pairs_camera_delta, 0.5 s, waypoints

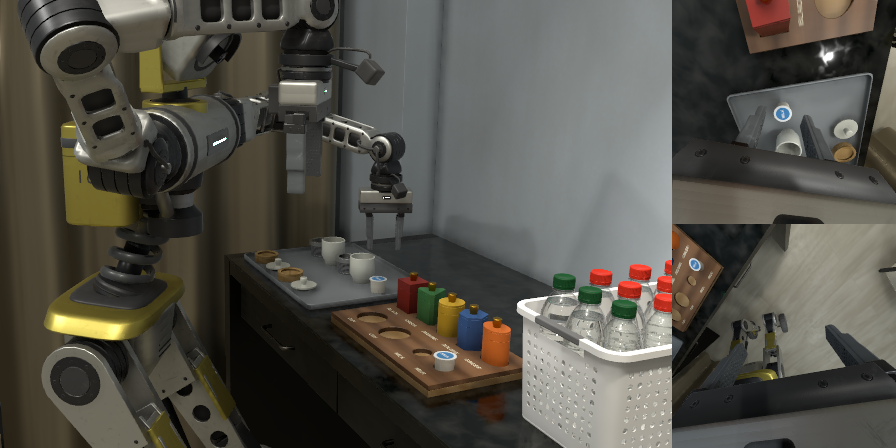R -39 -63 1025, -2 97 24, -15 23 -96, 110. L 103 43 1731, -2 97 23, -100 -1 -5, 49. Base. Camera 576, 2 -97 -24

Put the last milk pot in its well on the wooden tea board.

R: position x=+0 y=+0 z=+0 | L: position x=-8 y=+38 z=+46 rotation rx=+0.3 ry=-3.6 rz=-0.5 | base forward=+0 left=+0 turn_left=+0.0
